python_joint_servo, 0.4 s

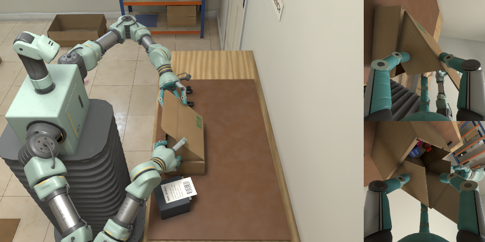R joints 49 54 -39 126 -109 62 128, 471 -104 173, 35 82 -45, -26 55 80, 70, tips 0 -43 147, 38 21 147, -37 21 146. L joints 90 64 -93 123 -79 30 2, 475 113 174, 32 -83 -45, 65 -16 75, 70, tips 0 43 146, 37 -21 147, -37 -21 147. Torso joints 375. Base. Camera 516 -794 1077, -2 67 -74, 100 1 -2
right.servo_j([0.860, 0.939, -0.682, 2.199, -1.895, 1.083, 2.227])
right.gripper.move(0.070)
right.move_thumb(0.000, -0.043, 0.147)
right.move_index(0.038, 0.021, 0.147)
right.move_middle(-0.037, 0.021, 0.146)
left.servo_j([1.567, 1.117, -1.627, 2.149, -1.383, 0.520, 0.043])
left.gripper.move(0.070)
left.move_thumb(0.000, 0.043, 0.146)
left.move_index(0.037, -0.021, 0.147)
left.move_middle(-0.037, -0.021, 0.147)
torso.move(0.375)
base.move(0.000, 0.000, 0.000)

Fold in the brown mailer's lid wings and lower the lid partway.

right.servo_j([0.989, 0.983, -0.729, 2.112, -1.779, 1.240, 1.926])
right.gripper.move(0.081)
right.move_thumb(0.000, -0.048, 0.147)
right.move_index(0.042, 0.024, 0.147)
right.move_middle(-0.042, 0.024, 0.146)
left.servo_j([1.566, 1.118, -1.626, 2.149, -1.381, 0.521, 0.040])
